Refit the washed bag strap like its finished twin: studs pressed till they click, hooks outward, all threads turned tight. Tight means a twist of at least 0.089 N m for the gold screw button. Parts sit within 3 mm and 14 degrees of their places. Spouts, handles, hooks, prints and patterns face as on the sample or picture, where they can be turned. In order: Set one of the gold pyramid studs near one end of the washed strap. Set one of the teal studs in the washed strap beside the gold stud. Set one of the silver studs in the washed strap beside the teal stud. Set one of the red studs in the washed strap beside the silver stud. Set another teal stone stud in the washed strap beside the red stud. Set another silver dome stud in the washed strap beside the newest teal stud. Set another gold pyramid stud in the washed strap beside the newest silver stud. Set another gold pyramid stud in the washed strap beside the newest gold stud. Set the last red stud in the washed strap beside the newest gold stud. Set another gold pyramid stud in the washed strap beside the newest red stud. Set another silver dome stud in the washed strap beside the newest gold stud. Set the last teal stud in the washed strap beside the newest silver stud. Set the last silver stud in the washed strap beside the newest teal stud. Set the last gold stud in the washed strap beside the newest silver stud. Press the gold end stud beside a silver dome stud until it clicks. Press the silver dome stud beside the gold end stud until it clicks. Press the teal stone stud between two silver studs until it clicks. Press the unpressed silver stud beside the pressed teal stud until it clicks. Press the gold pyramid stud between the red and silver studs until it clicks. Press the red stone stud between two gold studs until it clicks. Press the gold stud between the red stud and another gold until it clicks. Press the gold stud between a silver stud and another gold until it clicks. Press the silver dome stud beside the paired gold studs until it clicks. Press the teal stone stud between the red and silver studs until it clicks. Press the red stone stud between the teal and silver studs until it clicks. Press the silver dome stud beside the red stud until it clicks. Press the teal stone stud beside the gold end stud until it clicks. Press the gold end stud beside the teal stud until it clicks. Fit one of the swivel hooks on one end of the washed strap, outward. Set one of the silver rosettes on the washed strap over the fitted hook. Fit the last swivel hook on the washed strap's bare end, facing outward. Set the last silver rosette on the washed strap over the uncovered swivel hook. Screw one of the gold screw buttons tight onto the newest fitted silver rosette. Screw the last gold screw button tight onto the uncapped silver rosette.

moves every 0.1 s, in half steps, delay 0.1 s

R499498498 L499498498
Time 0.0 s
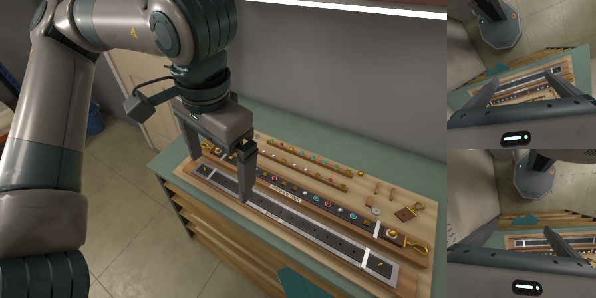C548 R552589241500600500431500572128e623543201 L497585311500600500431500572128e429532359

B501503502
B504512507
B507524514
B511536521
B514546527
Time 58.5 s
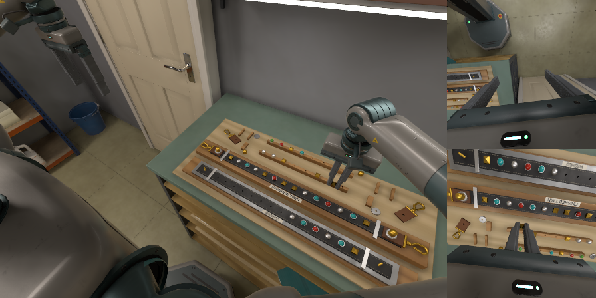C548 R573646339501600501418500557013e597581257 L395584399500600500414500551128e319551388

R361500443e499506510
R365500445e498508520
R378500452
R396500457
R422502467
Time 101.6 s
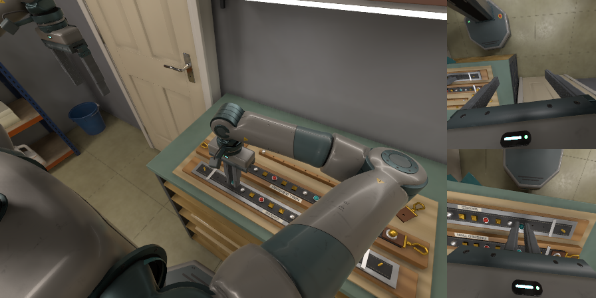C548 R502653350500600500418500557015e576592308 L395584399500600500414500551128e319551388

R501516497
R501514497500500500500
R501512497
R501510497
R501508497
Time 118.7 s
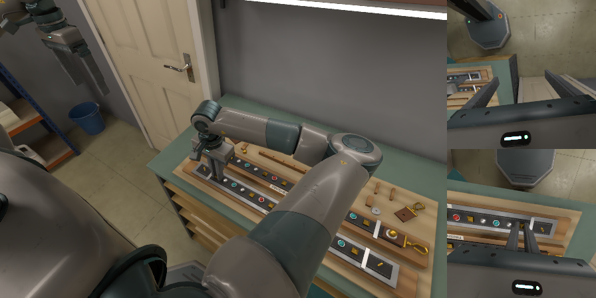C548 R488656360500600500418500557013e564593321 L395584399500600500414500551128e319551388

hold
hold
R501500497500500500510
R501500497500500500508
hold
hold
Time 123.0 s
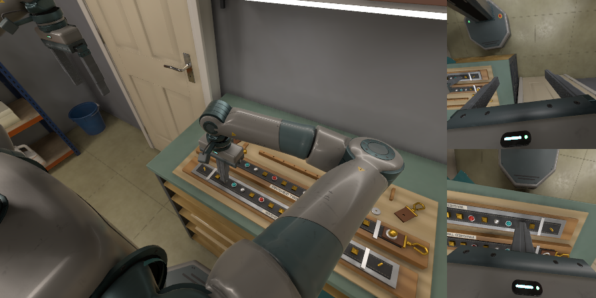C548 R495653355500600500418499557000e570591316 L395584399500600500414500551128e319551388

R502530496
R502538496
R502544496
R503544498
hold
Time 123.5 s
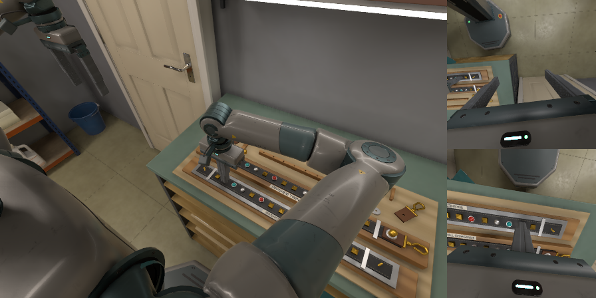C548 R495653355500600501418499557000e570592315 L395584398500600500414500551128e319551388

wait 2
R502544496
hold
R502532496
R502508496
R509494492
R522488482
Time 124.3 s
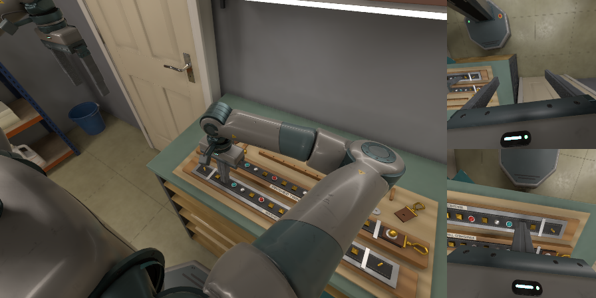C548 R495653355500600501418500557000e570592315 L395584399500600500414500551128e319551388

R536488474
R541492467
R535502470
R521512481
R511520491
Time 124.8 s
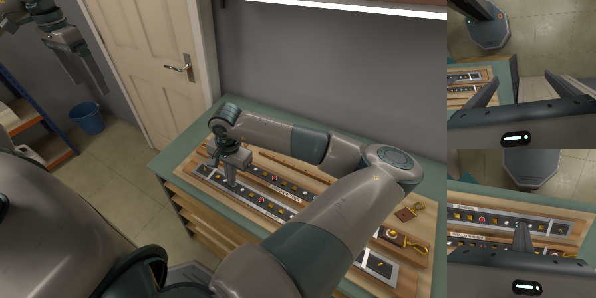C548 R501652350500600500418500557000e575591310 L395584399500600500414500551128e319551388

R503526498
R502534496
R502542496
R503544498
hold
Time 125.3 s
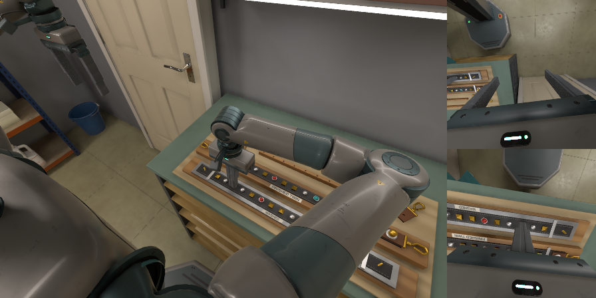C548 R502653350500600501418499557000e576591308 L395584398500600500414500551128e319551388

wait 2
R502544496
hold
R502540496
R502522496
R504500495
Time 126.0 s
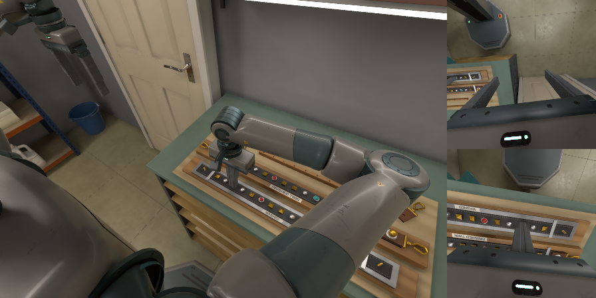C548 R502653350500600501418499557000e576592308 L395584398500600500414500551128e319551388

R516492488
R529488478
R540490469
R538496466
R529508474
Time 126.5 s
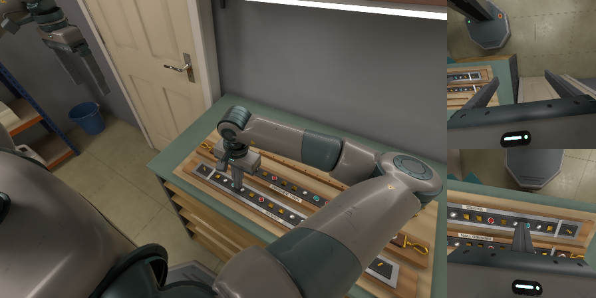C548 R506652347500600500418500557000e579591304 L396584399500600500414500551128e319551388

R515518486
R506524494
R502530499
R502538496
R502546496
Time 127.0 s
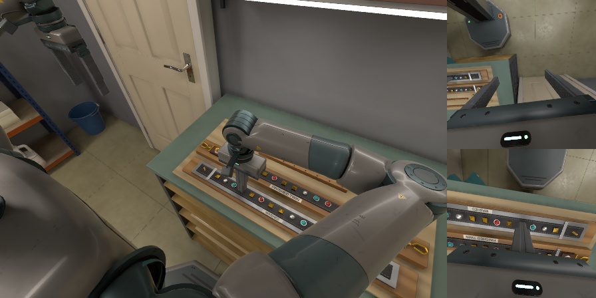C548 R509653345500600501418500557000e581591300 L395584398500600500414500551128e319551388

hold
hold
hold
hold
hold
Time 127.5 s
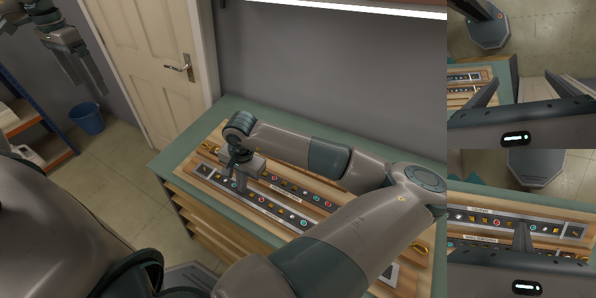C548 R509653345500600501417499557000e581591300 L395584398500600500414500551128e319551388

hold
R502520496
R504500495
R516492488
R529488478
R540490469
R538494466
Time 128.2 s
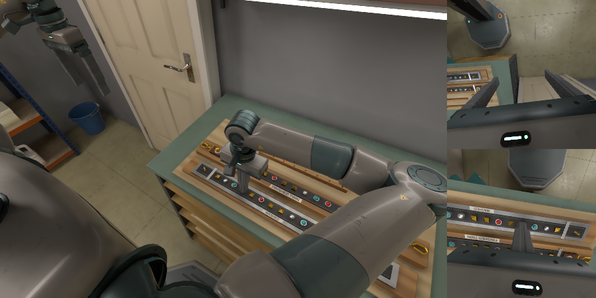C548 R512653343500600500418500557000e584590296 L396584399500600499414500551128e319551388

R527508475
R515518486
R506526494
R503532498
R502538496
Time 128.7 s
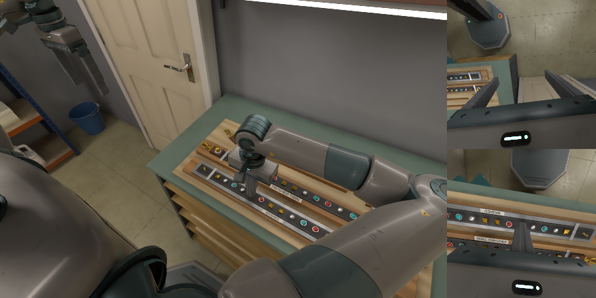C548 R516653340500600501418499557000e586590291 L395584399500600500414500551128e319551388

R503544498
hold
R503546498
hold
hold
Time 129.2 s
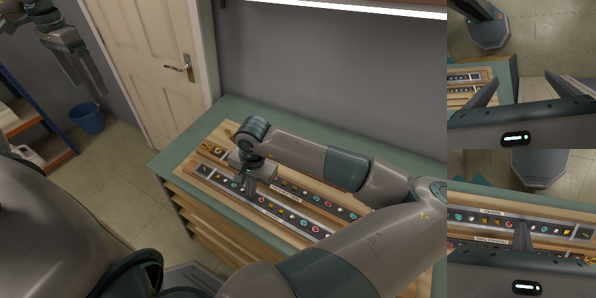C548 R516653340500600501418499557000e586591291 L395584398500600500414500551128e319551388

R502522496
R506500494e502492499
R516492488e511486484
R531488477e515480470
R540490469
R538494466
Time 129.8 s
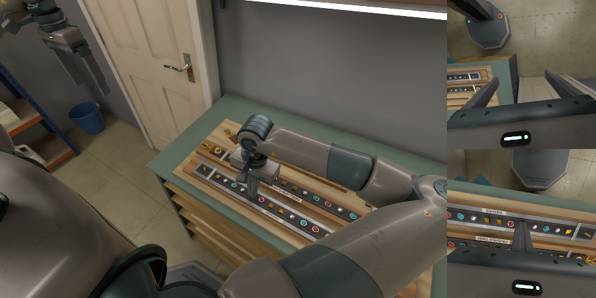C548 R519653338500600500418500557000e588588287 L396585399500600499414500551128e319551388

R527506475
R515518486
R507526496
R503532498
R503540498
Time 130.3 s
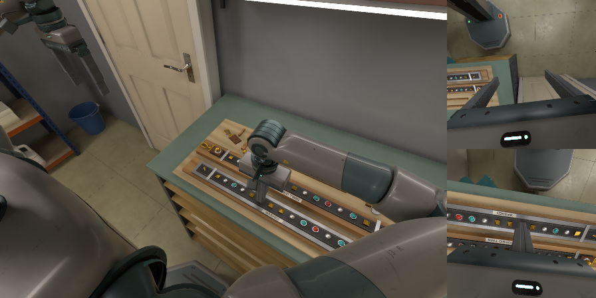C548 R523653335500600500418499557000e590588282 L395584399500600500414500551128e319551388

R503544498
R503546498
hold
hold
hold
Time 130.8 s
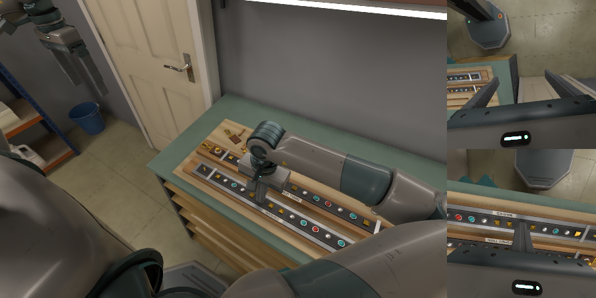C548 R523653335500600501418500557000e590589282 L395584398500600500414500551128e319551388

hold
R503522498
R505500497
R517492490
R530488480
R540490469
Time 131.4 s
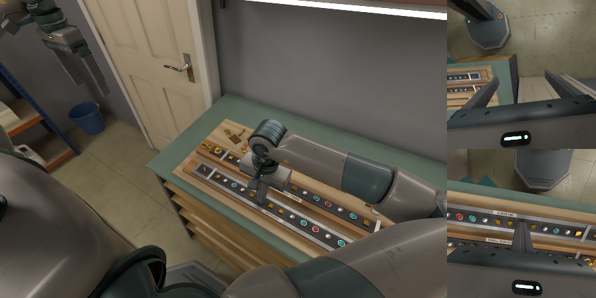C548 R525653334499600500418500557000e591588280 L396585399500600499414500551128e319551388

R538496466
R527508475
R515518486
R507524496
R503532498
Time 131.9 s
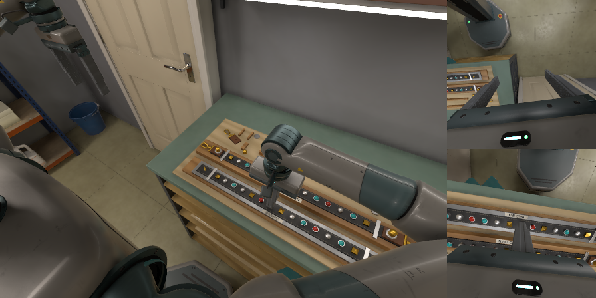C548 R530653330500600500418499557000e593588273 L395584399500600500414500551128e319551388

R503540498
R502544496
R503546498
hold
hold
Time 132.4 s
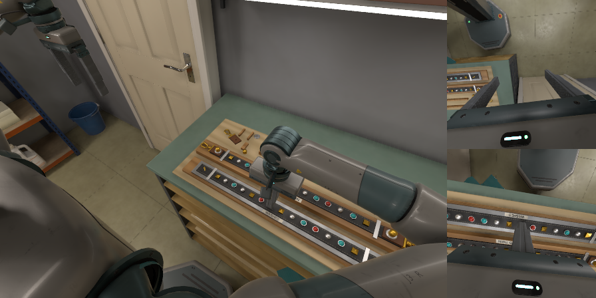C548 R530653330500600501418499557000e593588272 L395584398500600500414500551128e319551388

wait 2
R503522498
R506500494
R518492487
R531488477
R540490469
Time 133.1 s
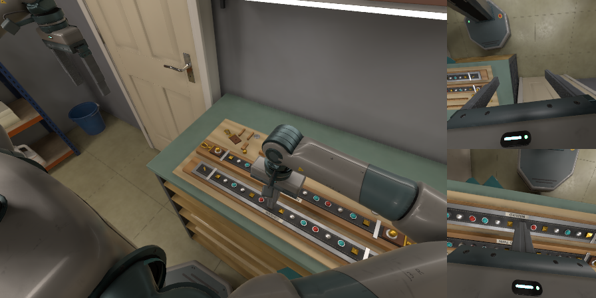C548 R531653330499600500418500557000e593588272 L396585399500600499414500551128e319551388

R539496468
R528506476
R515518486
R506526494e500506493
R501532497
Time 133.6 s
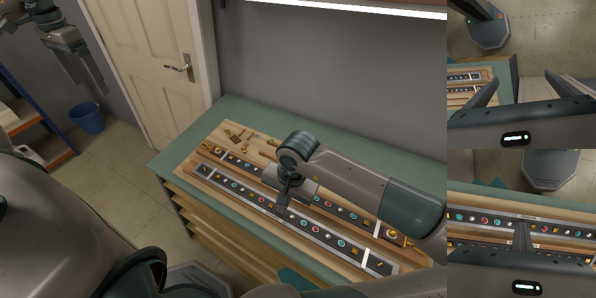C548 R537653325500600500418499557000e595587263 L395584399500600500414500551128e319551388

R501540497
R502544499
R502546499
hold
hold
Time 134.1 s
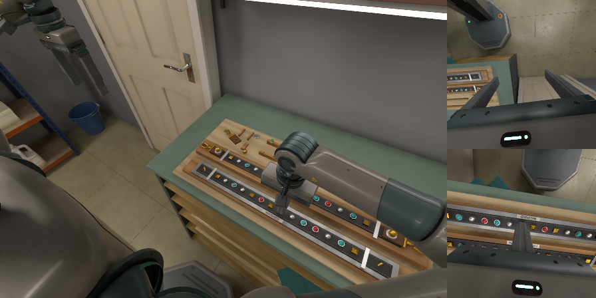C548 R537653325500600501418500557000e595586263 L395584398500600500414500551128e319551388

hold
R503522498
R504502495
R516492488
R529488478
R540492469
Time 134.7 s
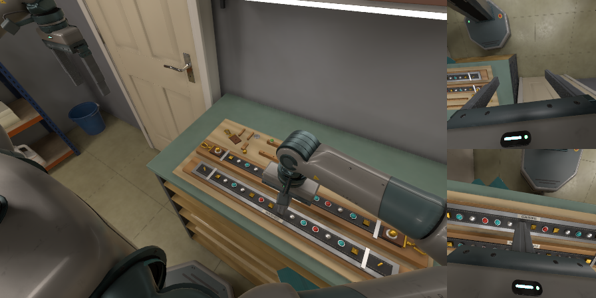C548 R539653324500600500418500557000e596586261 L396585399500600499414500551128e319551388

R538496466
R528508476
R516516488
R505524497
R502532499
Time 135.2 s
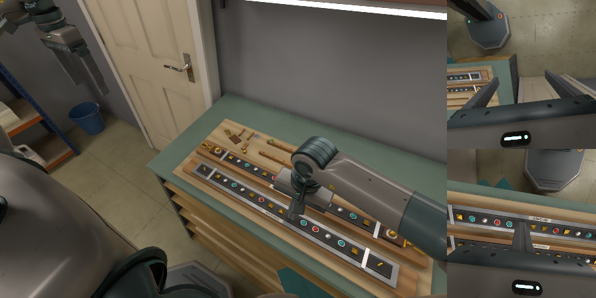C548 R544653320500600501418499557000e597585253 L395584399500600500414500551128e319551388

R501540497
R502544496
R502546496
hold
hold
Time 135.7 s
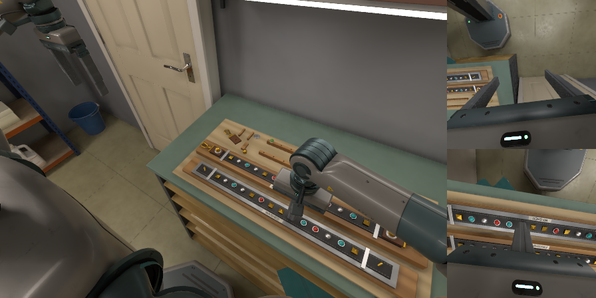C548 R544653320500600501418500557000e597585253 L395584398500600500414501551128e319551388

hold
R502522496
R504502495
R516492488
R529488478
R540490469
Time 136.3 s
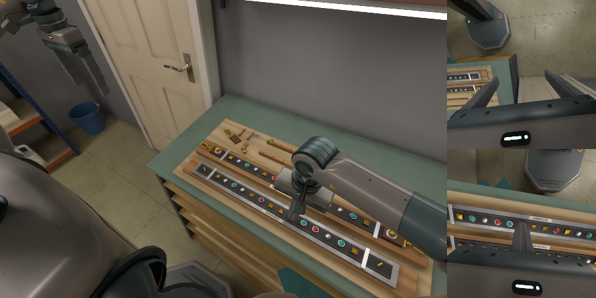C548 R546653319500600500418500557000e597585251 L396585399500600499414500551128e319551388

R538496466e502482448
R527508475
R515518486
R505524497
R502532499
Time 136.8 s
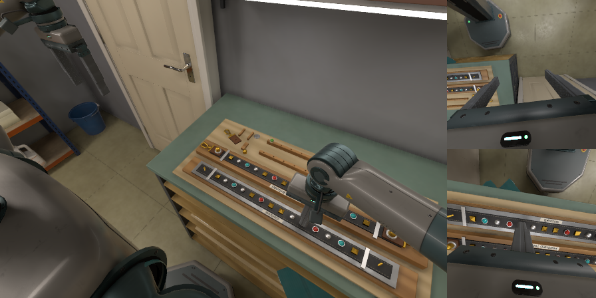C548 R551653315500600501418499557000e597583243 L395584399500600500414500551128e319551388

R502540499
R502546496
R502546496
hold
hold
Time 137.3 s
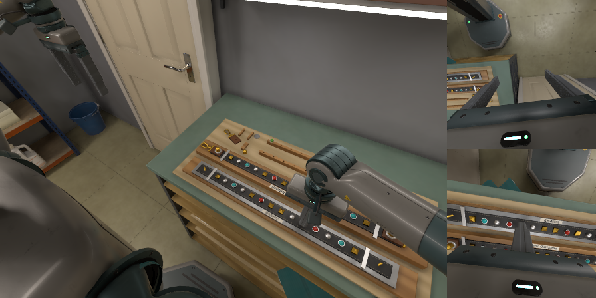C548 R551653315501600501418500557000e597583243 L395584398500600500414501551128e319551388

R502546496
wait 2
R502522496
R504502495
R516494488
R529490478
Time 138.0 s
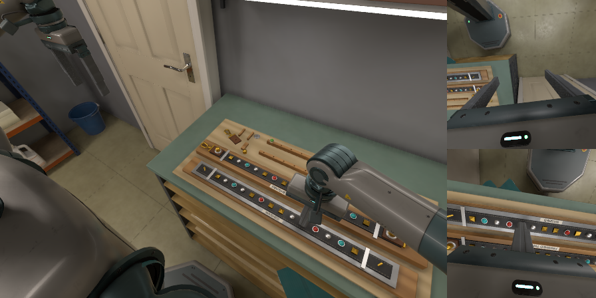C548 R551653315500600500418499557000e597583243 L395585399500600500414500551128e319551388

R540492469
R539496468
R528506476
R516516488
R504524495
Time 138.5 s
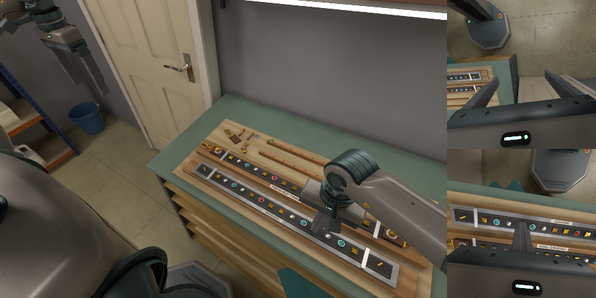C548 R558653310500600500418499557000e597581234 L395584398500600500414500551128e319551388

R501532497
R501540497
R502544496
R502546496
hold
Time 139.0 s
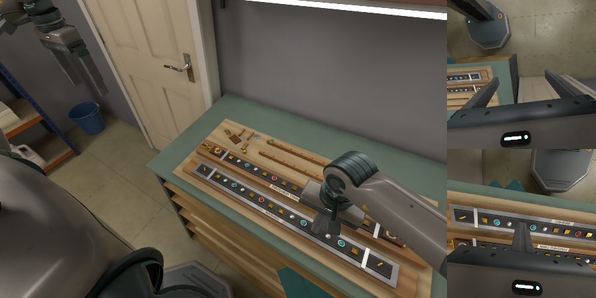C548 R558653310501600501418500557000e597582234 L395584398500600500414501551128e319551388

hold
hold
R502522496
R504502495
R515494486
R529490478
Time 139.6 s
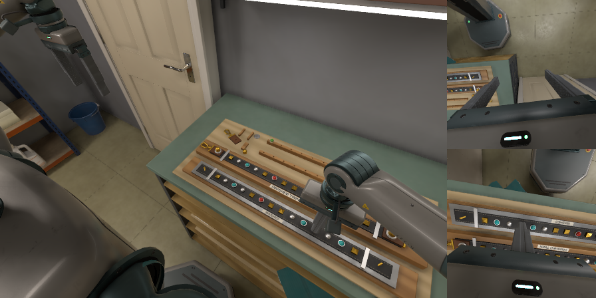C548 R559653310499600500417499556000e596582234 L395585399500600500414500551128e319551388

R540492469
R539496468
R528506476
R515516486
R505524497
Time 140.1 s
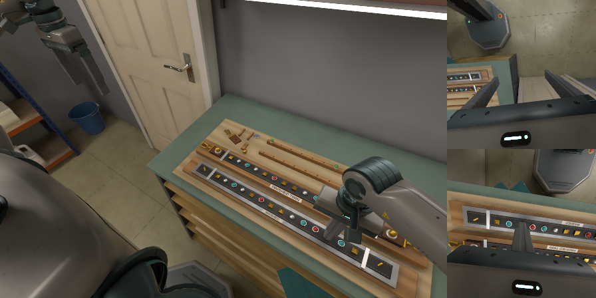C548 R565653305500600500418499557000e595580226 L395584398500600500414500551128e319551388

R502532499
R501540497e501504506
R502546496e501506506
R502546496e500512504
Re500514504
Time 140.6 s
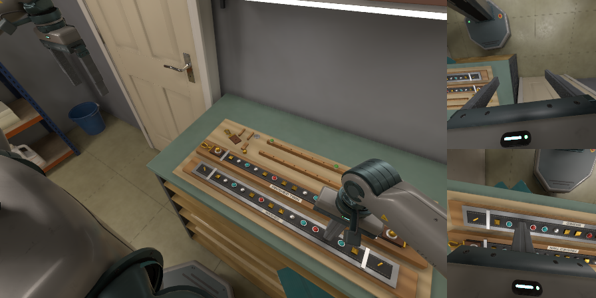C548 R565653305501600501418500557000e595579226 L395584398501600500414501551128e319551388

hold
hold
hold
hold
R502522496
R504502495
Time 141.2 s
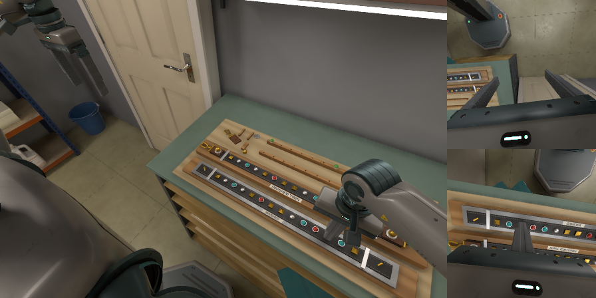C548 R565653305500600501417500556000e595579226 L395584398500600500414500551128e319551388

R516494488
R529490478
R540492469
R538496466
R527506475
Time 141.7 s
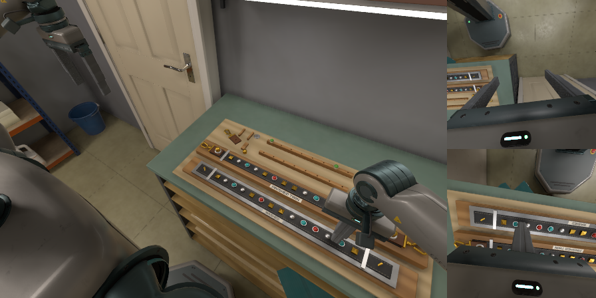C548 R571653302500600500418500557000e594578220 L396584399500600500414500551128e319551388

R515516486
R505524497
R502532499
R503540498
R503546498
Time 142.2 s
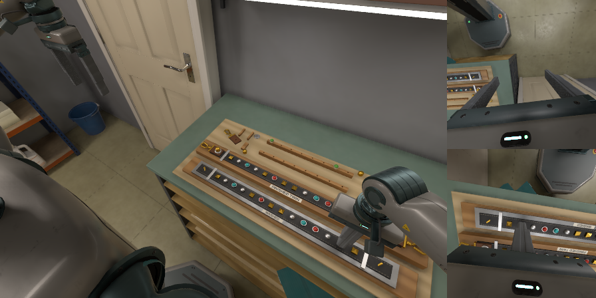C548 R572653301500600501418500557000e594577218 L395584399500600500414501551128e319551388

hold
hold
hold
R502522496
R506502494
R518494487
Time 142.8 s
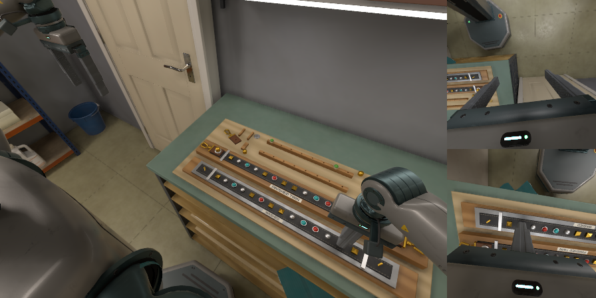C548 R572653300500600501418500557000e594578218 L395584398500600500414501551128e319551388

R532490479
R540492469
R537496469
R525506476
R514516489
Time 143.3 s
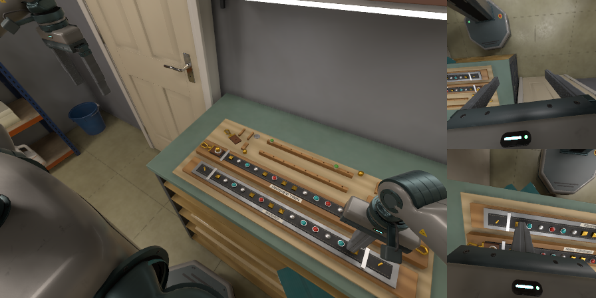C548 R579653296499600500418499557000e592576212 L396584398500600500414500551128e319551388

R504524495
R502532496
R502542496
R502548496
R502548496
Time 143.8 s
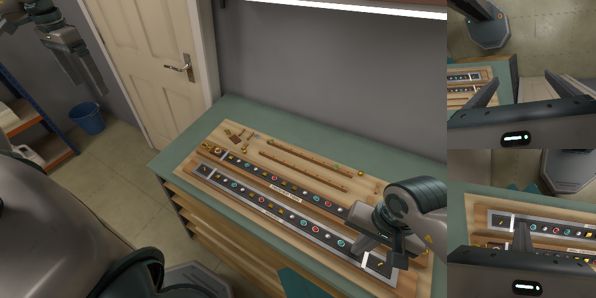C548 R580653296500600501418500557000e592576212 L395584399500600500414501551128e319551388

hold
hold
R502524496
R502500496
R502484496
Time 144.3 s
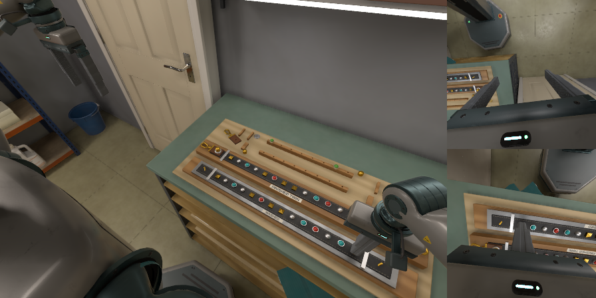C548 R579653296500600501418500557000e592576212 L395584398500600500414500551128e319551388

R506470499500502500500
R521458508502506499500
R540452520502510499540
R569464538500516500540e513494537
R593478551499522498531e516500551
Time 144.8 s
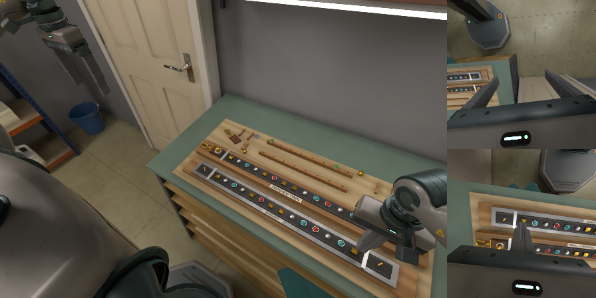C548 R583648297500600501419499559013e592575212 L396584399500600500414500551128e319551388

R609492558500526500500e518500561
R616498561499528498500
R617498560499530498500
R616498561501530497500
R615500560501530497500
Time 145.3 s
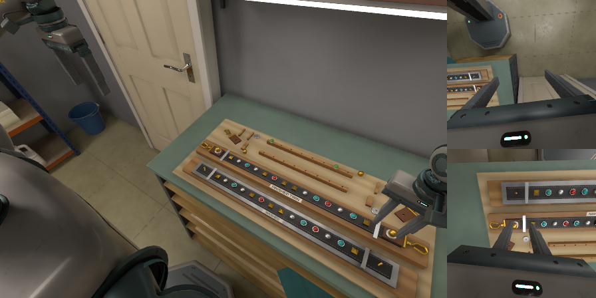C548 R606646310499600500432500573044e596576227 L396584399500600500414500551128e319551388

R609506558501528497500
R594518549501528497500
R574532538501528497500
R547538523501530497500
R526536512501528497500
